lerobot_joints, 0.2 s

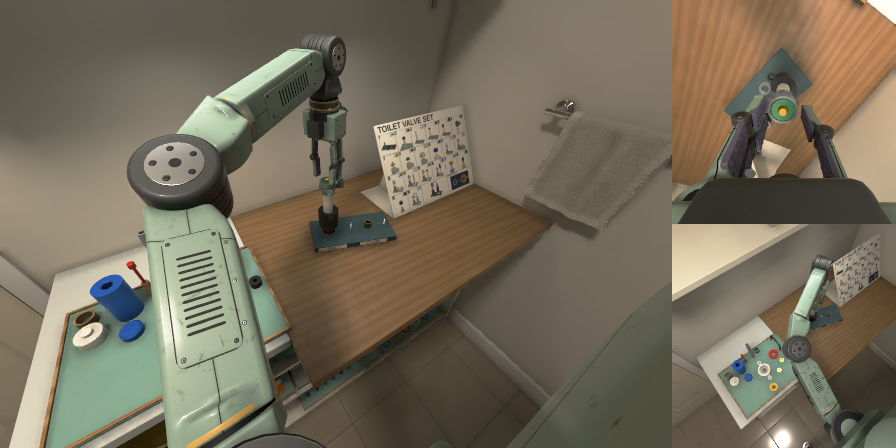R joints -1 115 88 61 69 104 -1, 736 -326 1026, 0 0 -100, 89 45 0, 43. Torso joints 603. Base. Camera 229 -44 1342, 65 -40 -64, -52 -85 0
{"j1.pos": -0.8, "j2.pos": 115.1, "j3.pos": 87.9, "j4.pos": 61.3, "j5.pos": 68.6, "j6.pos": 103.7, "j7.pos": -0.5, "grip.pos": 36, "t1.pos": 602.7, "forward.pos": 0.0, "left.pos": 0.0, "turn_left.pos": 0.0}

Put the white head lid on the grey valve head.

{"j1.pos": -4.5, "j2.pos": 116.2, "j3.pos": 86.4, "j4.pos": 63.9, "j5.pos": 67.5, "j6.pos": 104.3, "j7.pos": -1.1, "grip.pos": 36, "t1.pos": 602.7, "forward.pos": 0.0, "left.pos": 0.0, "turn_left.pos": 0.0}
